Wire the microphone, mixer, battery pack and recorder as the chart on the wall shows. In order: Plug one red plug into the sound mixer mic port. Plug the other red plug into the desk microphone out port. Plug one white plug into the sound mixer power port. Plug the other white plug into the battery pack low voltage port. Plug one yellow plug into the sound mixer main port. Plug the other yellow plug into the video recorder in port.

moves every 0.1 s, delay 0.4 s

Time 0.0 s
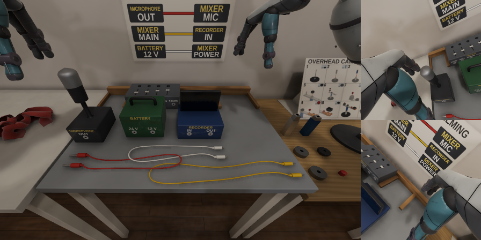C540 R559531376500600500469500595119t521486652i530630654m506630655e644551312 L416522334500600500532500405119t521514652i530370654m506370654e346513239 E482540

hold
R500498500 L500498500
R500494500e501492498 L500494499e501505506
R500488499e502485497 L500488499e502506509
R500482499e503480496 L500483500e503500509
R500479499e501478497 L501479499e504495509
R500474500e500475498 L501473500e505491509
R500471500501500500500e499474500 L500471500e506488509
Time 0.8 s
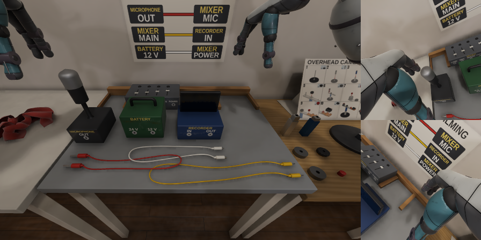C540 R558531377500600500469500595119t521486652i530630654m506630655e644550312 L416521335501600500532500405119t521514652i530370654m506370654e346517242 E482540

R500475500e499478500 L500476500e505489507
R500480500e500482499 L501481500e503489504
R500485500e500483498 L500484500501500500500e502489502
R500482500e500482498 L500482500e503488502
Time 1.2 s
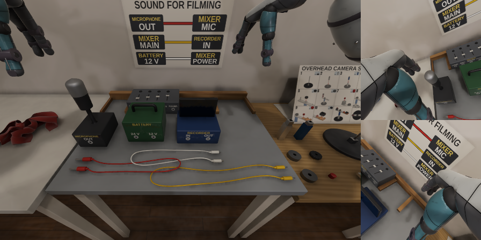C540 R558529379500600501469499595119t521486652i530630654m506630655e643548314 L415519337501600500532500405119t521514652i530370654m506370654e348522248 E482540

R500479500e500479498 L500479500e504486503
R500477500e500476498 L500477500e504483504
R500477500e500477498 L500477500e504483504
R500477500e500477498 L500477500e504483503
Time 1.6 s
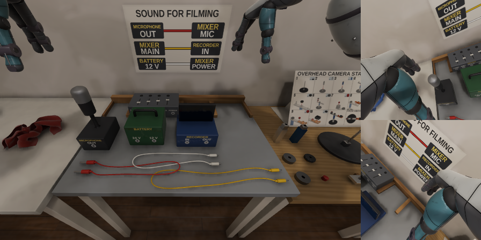C540 R557528381500600501469499595119t521486652i530630654m506630655e643548315 L415519338501600501532501405119t521514652i530370654m506370654e348525251 E482540

R500477500e501476497 L500478500e504482503
R500477500e501476497 L500478500e504482502
R500476499e501476497 L500477500e504482503
R500478499e500477497 L501477500e504483503
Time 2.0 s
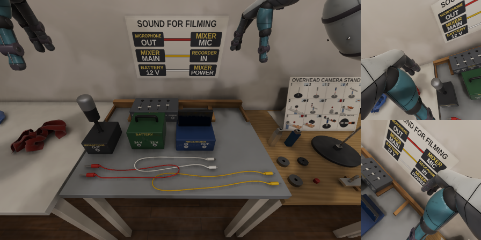C540 R557528383500600501469499595119t521486652i530630654m506630655e642548317 L414519341501600501532501405119t521514652i530370654m506370654e349528254 E482540

R500478500e501477496 L501478500e504483502
R500478501e501475496 L500477500e504482501
R500479500e501476496 L499479500e504484501
R500481499e501479495 L500482500e505487501
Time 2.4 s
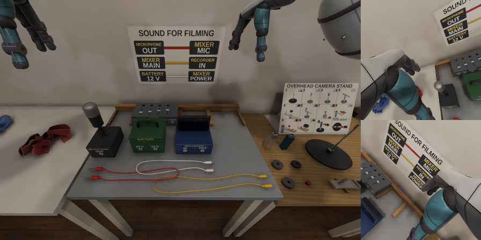C540 R556528385500600501469499595119t521486652i530630654m506630655e641548318 L414519343501600501532501405119t521514652i530370654m506370654e350531258 E482540

R500483500e502478493 L500484500e505487500
R500488501e504478491 L500488501e504488497
R500494502e503485493 L500494501499500500500e505496500
R500500502499500500500e501494497 L500500501e505504505
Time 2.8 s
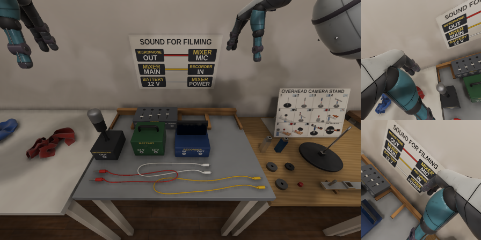C540 R555530389500600501469499595119t521486652i530630654m506630655e640548320 L412521346501600501532501405119t521514652i530370654m506370654e351534262 E482540

hold
hold
L500496500
R500498498
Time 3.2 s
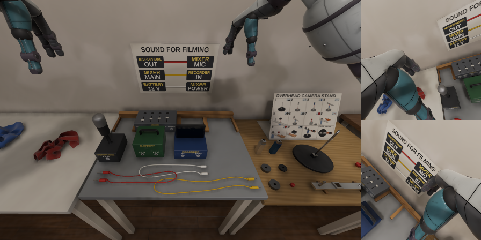C540 R553535393500600500469500595119t521486652i530630654m506630655e640550322 L411526350501600500532500405119t521514652i530370654m506370654e351541266 E482540

hold
Li499500500m500506500
Li496500500m500535495
Li494500499m501565470
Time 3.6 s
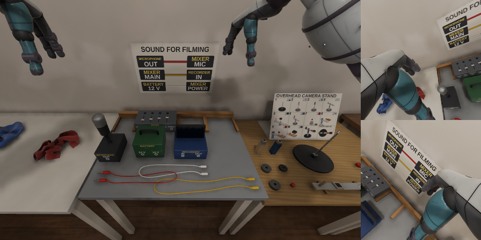C540 R553535392500600500469500595119t521486652i530630654m506630655e640550321 L411526350501600500532500405119t521514652i530370654m506370654e351541265 E482540

Li493500499m502563449
Lm503538447
Lm502513467
L500499500
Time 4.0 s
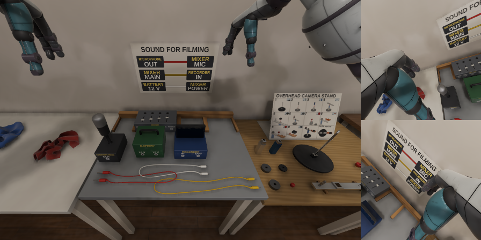C540 R553535392500600500469500595119t521486652i530630654m506630655e640550321 L411526350501600500532500405104t521514652i526371653m506407648e351541265 E482540

Lm500501496
hold
hold
Ri499500500m500498500
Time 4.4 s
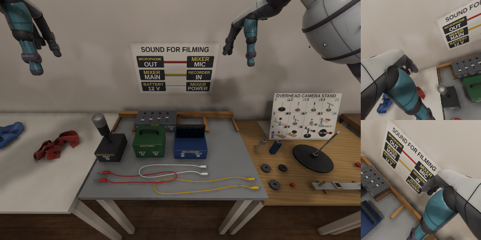C540 R553535392500600500469500595119t521486652i530630654m506630655e640550321 L411526350501600500532500405086t522514652i522370653m509445595e351541265 E482540

Ri497500500m500476498
Ri494500500m501446482
Ri493500499m502433454
Rm502451448
Rm502478462
hold
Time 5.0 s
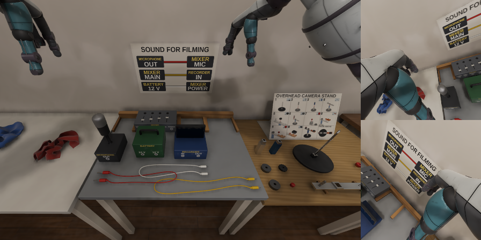C540 R553535392500600500469500595116t521486652i528629654m506616654e640550321 L411526350501600500532500405086t522514652i522370653m508445593e351541265 E482540

Rm501498492
Rm500499494
Rm500500496
hold
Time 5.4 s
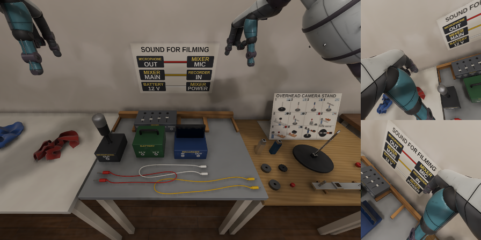C540 R553535392500600500469500595084t521486652i522626654m508555600e640550321 L411526350501600500532500405086t522514652i522370653m508445593e351541265 E482540

hold
R499500500
R498501500499501501500
R495503499498503501500e498497502
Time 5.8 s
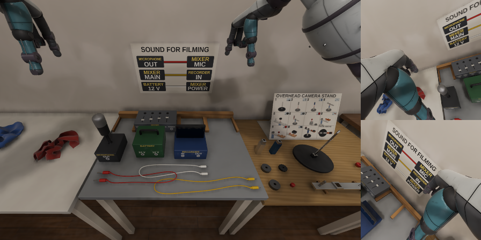C540 R553535392500600500469500595083t521486652i522625654m509554593e640550321 L411526350501600500532500405086t522514652i522370653m508445593e351541265 E482540

R493505499497504501500e500494501
R491506498496506502500e499493502
R489507497495507503500e499493502
R487508497494509503500e498491503
R487510497494510503500e497489503
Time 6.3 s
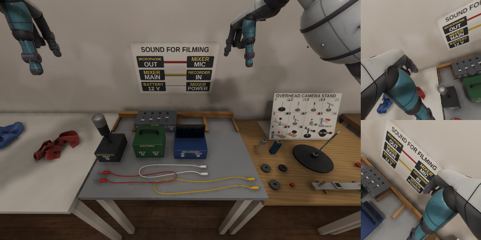C540 R551536392499600498472502596083t521486652i522625654m509554593e639549322 L411526350501600500532500405086t522514652i522370653m508445593e351541265 E482540

R487512497493512503500e496488504
R487514496492514503500e496487504
R487515496492515503500e497485503
R489515496493517502500e498483502
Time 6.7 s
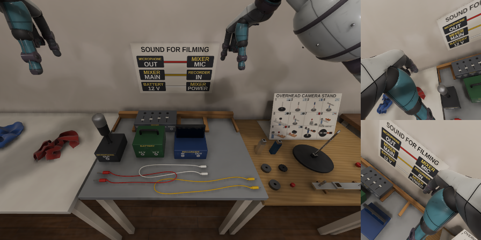C540 R546540391494599490484509598083t521486652i522625654m509554593e638545323 L411526350501600500532500405086t522514652i522370653m508445593e351541265 E482540

R491516496492518502500e498484502
R493517497492520502500e497482502
R495517498493521501500e498482501
R498518497494522500500e498481500
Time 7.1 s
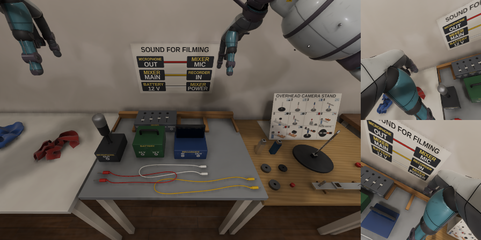C540 R541546389487597481506520598083t521486652i522625654m509554593e637539324 L411526350501600500532500405086t522514652i522370653m508445593e351541265 E482540

R501519497494523499500e498482500
R504518498495524499500e498480499
R507519498495524498500e500483498
R510517498496524498500e500481497
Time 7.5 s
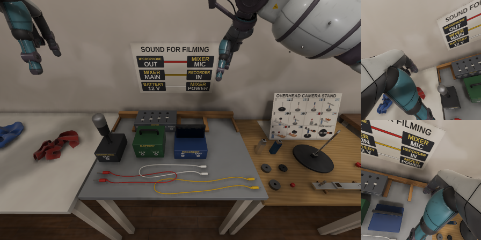C540 R538553387478594475534531589083t521486652i522625654m509554593e636532325 L411526350501600500532500405086t522514652i522370653m508445593e351541265 E482540

R513517499497524497500e500482497
R515515499498524496500e501483497
R516514498499523496500e500484496 Le499499499
R518514498499522496500e501485495
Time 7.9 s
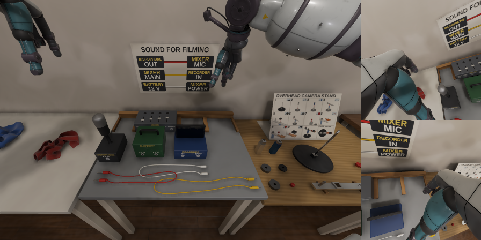C540 R540562386471593478563536569083t521486652i522625654m509554593e636524324 L411526350501600500532500405086t522514652i522370653m508445593e351541265 E482540

R519512498500521496500e501487495
R518509499500519496500e500487496
R517510498500517495500e500489497
R515507498500515496500e500490497
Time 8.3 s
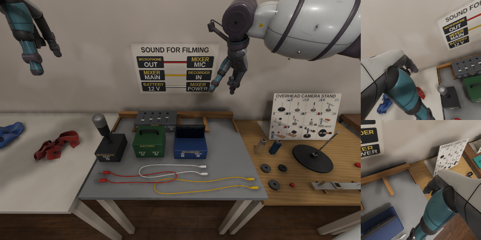C540 R547568386469594486584534542083t521486652i522625654m509554593e637518322 L411526350501600500532500405086t522514652i522370653m508445593e351541265 E482540

R514506498500512497500e500492497
R512506498500510497500e500492497
R509503499501508497500e501493497
R506502499501505498500e499495499
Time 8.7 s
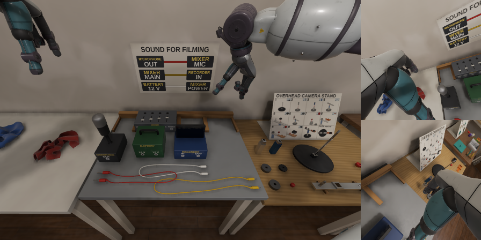C540 R554572386471596494594529519083t521486652i522625654m509554593e637513320 L411526350501600500532500405086t522514652i522370653m508445593e351540265 E482540

R503501500500503499500e501499499
R501500500
hold
hold
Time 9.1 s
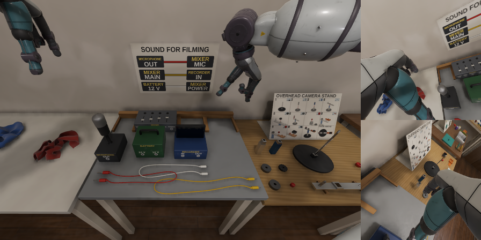C540 R559574385474596498596526508083t521486652i522625654m509554593e638510318 L411526350501600500532500405086t522514652i522370653m508445593e351540265 E482540

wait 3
L499500500500501501500
L499501500500502501500
L498501499501503501500
L497502499502505502500
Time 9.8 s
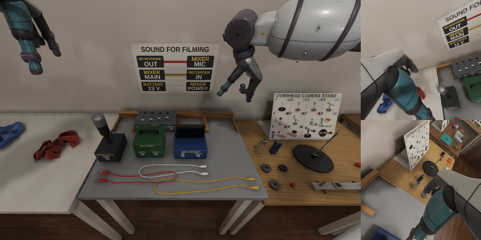C540 R559573385474597498596526506083t521486652i522625654m509554593e638510318 L411525350501600500532500405086t522514652i522370653m508445593e351540265 E482540

L495502499502506503500
L494502498502507504500
L494502498503508504500
L494503498503510505500e492502485
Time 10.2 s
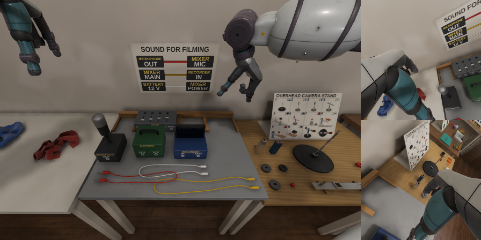C540 R559574385474597498596526506083t521486652i522625654m509554593e638510318 L410526350498600502528502404086t522514652i522370653m508445593e350541264 E482540

L493504498504511506500e491502482
L492503497504512507500e491503481
L491504497505513508500e490504479
L490503497505514509500e490503478
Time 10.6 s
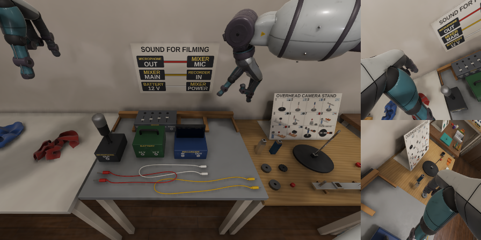C540 R559574385474597498596526506083t521486652i522625654m509554593e638510318 L407527349492600506516507401086t522514652i522370653m508445593e348542259 E482540

L490504496506514510500e490504476
L490501496507515512500e490503474
L490502496508516513500e490503472
L489500498509517515500e490502470
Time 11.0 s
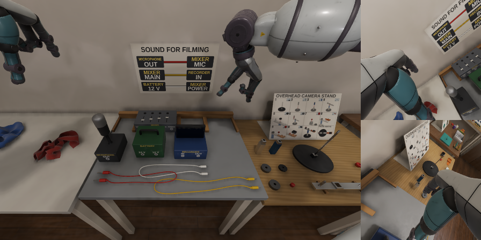C540 R559574385474597498596526506083t521486652i522625654m509554593e638510318 L403529349482597515496514401086t522514652i522370653m508445593e344543251 E482540

L489497499510517517500e491500470
L490493502513517518500e491499467
L491489505515516519500e492499469
L492483509517514520500e494498474
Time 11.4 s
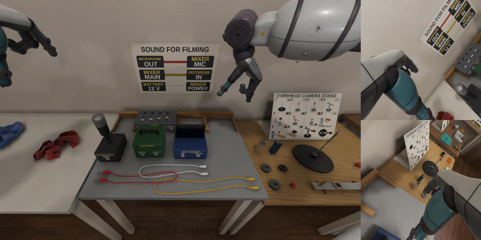C540 R559574385474597498596526506083t521486652i522625654m509554593e638510318 L399529348468590531469521407086t522514652i522371653m508445593e340544239 E482540

L495477513520513520500e495497476
L498471517522512519500e496495480
L501466518523510519500e498494488
L506461519524510519500e499494494
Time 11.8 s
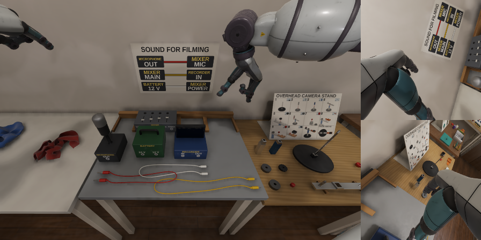C540 R559574385474597498596526506083t521486652i522625654m509554593e638510319 L394523351455569556443526422086t522514652i522371653m508445593e337544227 E482540

L510459518525510519500e499491495
L515459516525511519500e500490498
L520460512525512520500e500490499
L525464507524513522500e500492500
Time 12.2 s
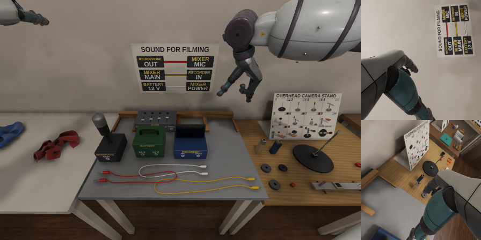C540 R559574385474597498596526506083t521486652i522625654m509554593e638510318 L394507360450533580424528441086t521514652i522371653m508445593e336541222 E482540

L529471503522514524500e500491500
L533478499521515526500e500491500
L536486495520515527500e501489501
L538497492517515528500
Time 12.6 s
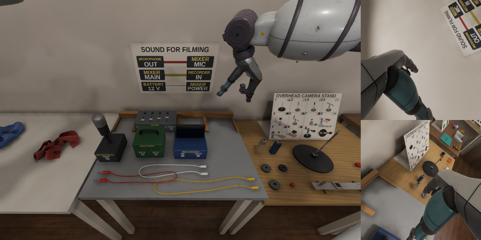C540 R559574385474597498596526506083t521486652i522625654m509554593e638510319 L403489365461489592409519464086t521514652i522371653m508445593e336537222 E482540

L538506490515516529500
L536515489513517530500e501490501
L533526488511516531500e501490501
L529535487509516532500e501488500
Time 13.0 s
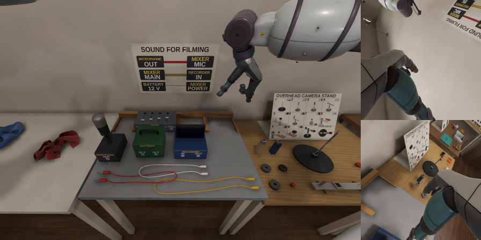C540 R559574385474597498596526506083t521486652i522625654m509554593e638510318 L419481363492454589402488485086t521514652i522371653m508445593e336532222 E482540

L523544487506515533500e501489500
L516549487504515534500e501488500
L507555487502514534500e501488499
L499558487500513533500e502487500
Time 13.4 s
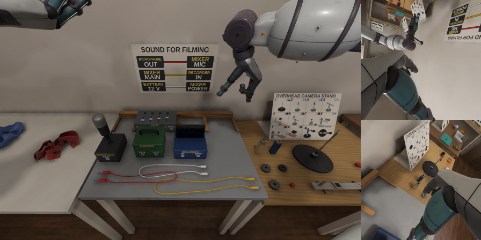C540 R559574385474597498596526506083t521486652i522625654m509554593e638510319 L435491357535446577415447501086t521514652i522371653m508445593e336529222 E482540

L491559487498512533500e502485500
L483560488497511533500e502487500
L475559488495510532500e502489501
L468555487494508531500e503488500
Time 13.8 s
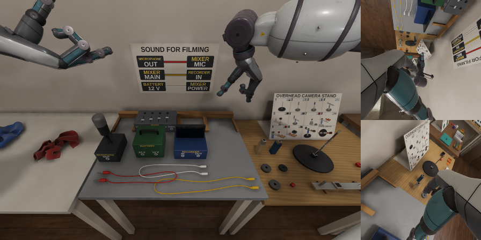C540 R559574385474597498596526506083t521486652i522625654m509554593e638510318 L440514351570469564451414512086t521514652i522371653m508445593e337525221 E482540

L462552487492507531500e502488500
L457547486491506530500e502488500
L454541486491505529500e502490501
L452535486491504527500e502491501
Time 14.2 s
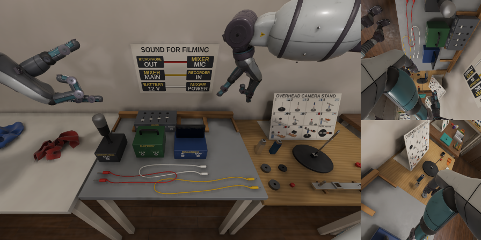C540 R559574385474597498596526506083t521486652i522625654m509554593e638510319 L431542344585508552496402521086t521514652i522371653m508445593e337521220 E482540

L450531485490502526500e502491501
L450524485490501525500e502491501
L451519485491501524500e502491500
L454515485491501522500e502492501
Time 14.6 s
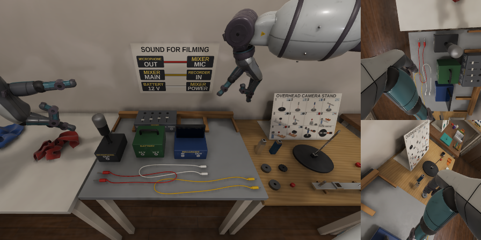C540 R559574385474597498596526506083t521486652i522625654m509554593e638510319 L412561337578547542536412531086t521514652i522371653m508445593e337517219 E482540

L456510485491500520500e502492501
L459507485491499518500e502492501
L462504486492498517500e502492501
L466502487493498515500
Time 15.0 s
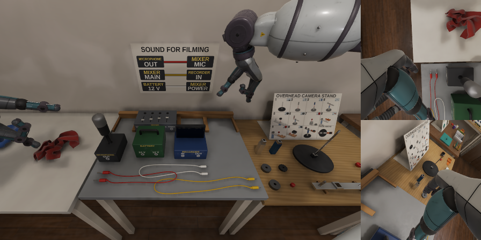C540 R559574385474597498596526506083t521486652i522625654m509554593e638510318 L390571330559575532563433540086t521514652i522371653m508445593e338515217 E482540

L471500489494498513500
L475499490494498511500
L479497492495499510500
L484498493496499508500
